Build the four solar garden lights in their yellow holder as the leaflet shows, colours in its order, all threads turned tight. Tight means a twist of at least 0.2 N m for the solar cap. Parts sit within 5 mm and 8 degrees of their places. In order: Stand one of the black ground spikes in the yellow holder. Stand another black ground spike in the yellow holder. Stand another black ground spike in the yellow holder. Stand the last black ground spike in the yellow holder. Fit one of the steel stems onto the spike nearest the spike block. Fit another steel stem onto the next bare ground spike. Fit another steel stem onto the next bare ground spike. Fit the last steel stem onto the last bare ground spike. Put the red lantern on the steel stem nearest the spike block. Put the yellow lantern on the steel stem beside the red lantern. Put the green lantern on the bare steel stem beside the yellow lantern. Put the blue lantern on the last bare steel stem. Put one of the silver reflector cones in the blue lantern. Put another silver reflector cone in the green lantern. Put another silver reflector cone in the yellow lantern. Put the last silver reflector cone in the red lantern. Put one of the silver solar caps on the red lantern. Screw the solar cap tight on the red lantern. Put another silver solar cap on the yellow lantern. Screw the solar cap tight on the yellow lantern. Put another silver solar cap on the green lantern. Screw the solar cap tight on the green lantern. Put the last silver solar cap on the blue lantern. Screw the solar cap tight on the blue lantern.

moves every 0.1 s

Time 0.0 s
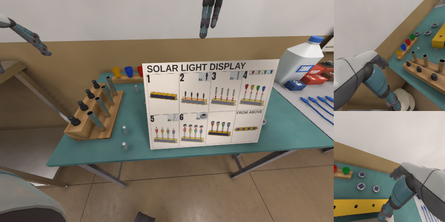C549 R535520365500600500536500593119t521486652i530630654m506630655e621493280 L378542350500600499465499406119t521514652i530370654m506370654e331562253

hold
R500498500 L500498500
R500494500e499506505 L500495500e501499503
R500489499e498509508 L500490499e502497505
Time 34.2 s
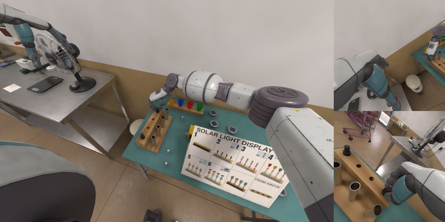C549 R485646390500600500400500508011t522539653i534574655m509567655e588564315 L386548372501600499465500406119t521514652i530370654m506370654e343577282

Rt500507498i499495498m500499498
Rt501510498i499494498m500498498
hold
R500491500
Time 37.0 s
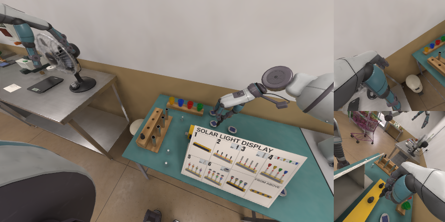C549 R577612342498600501401498515005t521543653i534573655m509564652e659544249 L386548372501600499465500406119t521514652i530370654m506370654e343577282

R546516476499501500500t504510497e513506461
R543517479e510505465
R539521480500501500500e508506469
R530525483e505508477
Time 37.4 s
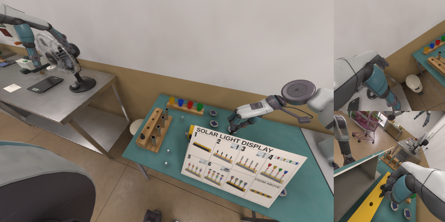C549 R595620333497600501401497516005t521544653i534574655m509564652e664547233 L386548372501600499465500406119t521514652i530370654m506370654e343577282

R520523490e503507486
R511519495e501504494
R504515498499500500500
R501507500
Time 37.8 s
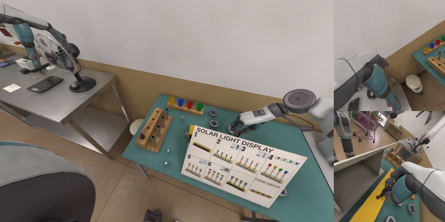C549 R599628331497600501401497516005t521544653i534574655m509564652e665549229 L386548372501600499465500406119t521514652i530370654m506370654e343577282

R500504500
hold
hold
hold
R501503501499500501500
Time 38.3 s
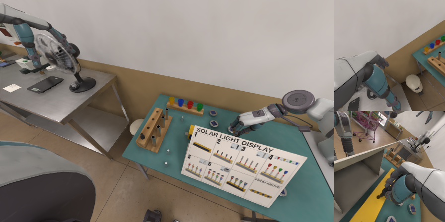C549 R599628331497600501401497516005t521544653i534574655m509564652e665550229 L386548372501600499465500406119t521514652i530370654m506370654e343577282

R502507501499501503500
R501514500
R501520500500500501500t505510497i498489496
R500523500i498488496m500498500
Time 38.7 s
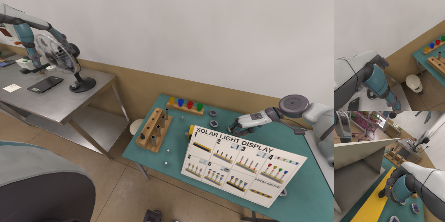C549 R600635331494600500402494517000t524550651i532565653m509563652e664553230 L386548372501600499465500406119t521514652i530370654m506370654e343577282

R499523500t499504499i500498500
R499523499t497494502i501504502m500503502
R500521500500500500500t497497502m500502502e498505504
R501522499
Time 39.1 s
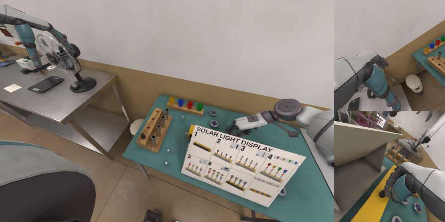C548 R600640333494600500402494517000t523552651i533566653m509565654e665556233 L387548372501600500465500406119t521514652i530370654m506370654e343578284

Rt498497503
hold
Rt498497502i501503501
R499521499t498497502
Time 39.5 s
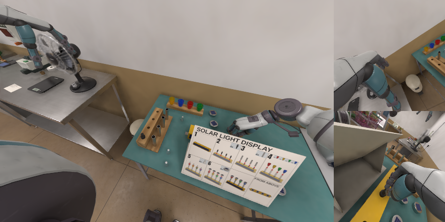C548 R600640333495600500402495517000t523554651i533568654m509565655e664555233 L387549372501600499465500406119t521514652i530370654m506370654e343578283

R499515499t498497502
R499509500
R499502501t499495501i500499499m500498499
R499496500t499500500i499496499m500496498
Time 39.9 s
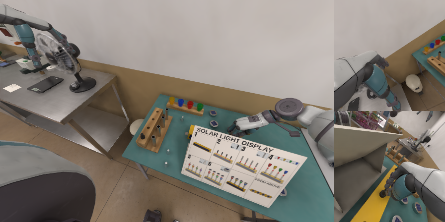C549 R599639331495600499402495517000t523553652i534569654m509565655e664555231 L386548372501600499465499406119t521514652i530370654m506370654e343577282

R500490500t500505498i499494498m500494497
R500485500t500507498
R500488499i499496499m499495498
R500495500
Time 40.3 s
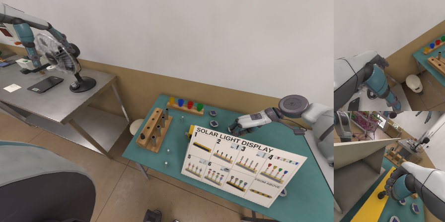C548 R600634331494600500402495517000t523553652i533567654m509563654e665553230 L386548372501600500465500406119t521514652i530370654m506370654e343577283

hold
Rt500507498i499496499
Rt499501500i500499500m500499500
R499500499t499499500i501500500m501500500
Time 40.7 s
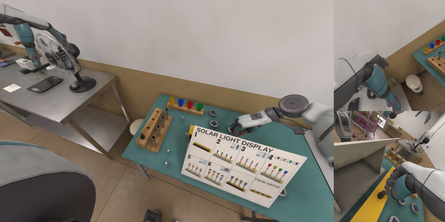C549 R600634331494600500402494517000t522553652i533567654m509563654e664553230 L386548372501600499465500406119t521514652i530370654m506370654e343577282

Ri500499500
Ri500499500m500499499
R500500500 L500500500
R500491500500499500500t499499500i500501500m500502500
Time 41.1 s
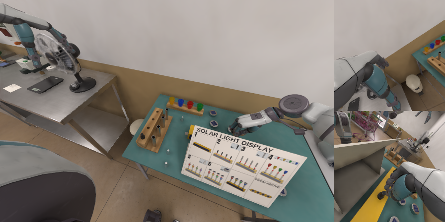C549 R599634331494600500402494516000t522551652i534567654m509563654e664553230 L386548372501600499465500406119t521514652i530370654m506370654e343577282

R499476500500497500500t499491501i500508501m500510501
R496462500500496500500t499484501i501514501m500516501
R492454500500495499500t499483501i500515500m500517500e501483504
R487451501500494499500e500481508
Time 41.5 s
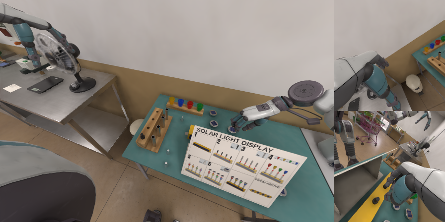C549 R597616331495600500401495510024t521536653i534581655m509580655e665548230 L386547371501600499465500406119t521514652i530370654m506370654e342577282

R481451502500493500500e498482512
R474455502499493500500
R467461502499494499500
R460470502499494500500
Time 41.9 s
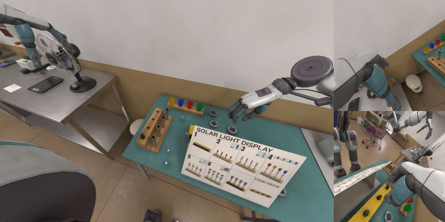C549 R585598332496600500400496500030t521533653i534583655m509583654e664542237 L387548372501600499465500406119t521514652i530370654m506370654e343577283

R454476503500494500500e492490529
R450485503500494500500e489491533
R448492502500494500500e487494535
R447499502500493500500e485498536
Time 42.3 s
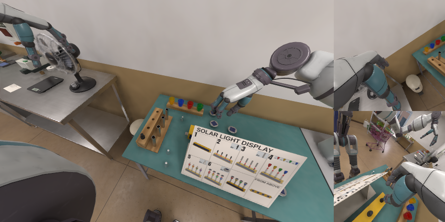C549 R563592333497600499400497491030t521533653i534583655m509583654e659538250 L386548372501600499465500406119t521514652i530370654m506370654e343577282

R447506502500493500500e483502538
R447509503500494500500e481503538
R448513502500494500500e479505538
R449514502501494501500e477506537
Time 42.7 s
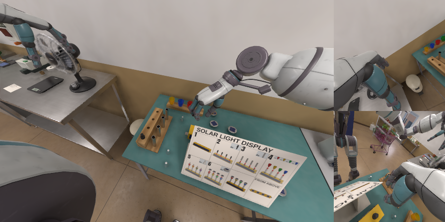C549 R541596334498600499402498481030t521533653i534583655m509583654e650539267 L387548372500600499465500406119t521514652i530370654m506370654e343577282

R450516502501494501500e475507537
R450519502501494500500e473509537
R451521502501494500500e470510537
R452522502501494500500e469511535
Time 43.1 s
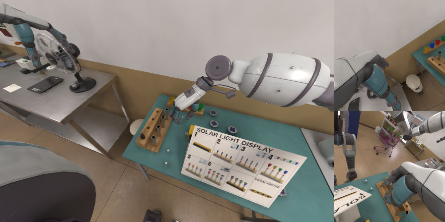C549 R519605335499600499404499472030t521533653i534583655m509583654e638542284 L386548372500600499465499406119t521514652i530370654m506370654e343577282

R453523502501494500500e467512534
R452524502500494501500e465514532
R453525502500494501500e463515531
R454526502501494500500e462515529
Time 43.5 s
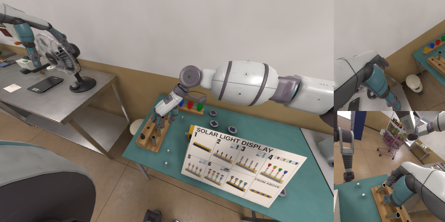C549 R499615336499600499407499464030t521533653i534583655m509583654e623547298 L386548372500600499465499406119t521514652i530370654m506370654e343577282

R454527502501494500500e461517527
R455527502501494500500e459517525
R456529502501494500500e458518522
R458529501501494500500e459519519
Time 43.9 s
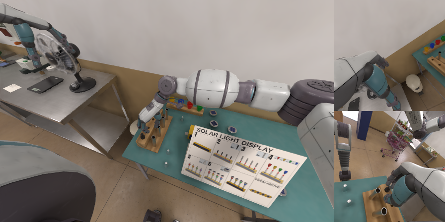C549 R479628337500600499411499455030t521533653i534583655m509583654e605555309 L387548372501600499465500406119t521514652i530370654m506370654e343577282

R461527501501495500500e462518516
R468524501501496500500e468516512
R476520501501496500500e475513508
R485513501e484508504
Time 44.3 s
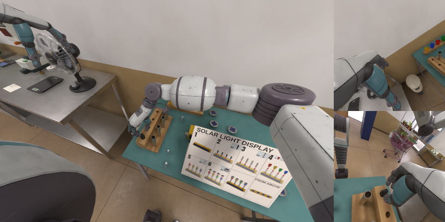C549 R467637337501600499414500449030t521533653i534583655m509583654e590561315 L386548372501600499465500406119t521514652i530370654m506370654e343577282

R494506500
hold
hold
R500502500t500503500
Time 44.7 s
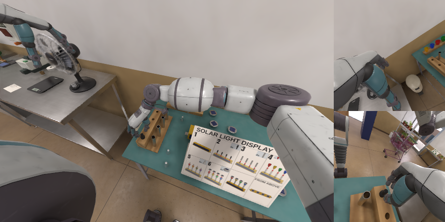C549 R466638338500600500414500449030t521533653i534583655m509583654e588563315 L386548372501600499465500406119t521514652i530370654m506370654e343577283

R499508500
R498515500t501506499i500498500m500498500
R498519500t500501500m500499500
R498518500t500501500i500499500
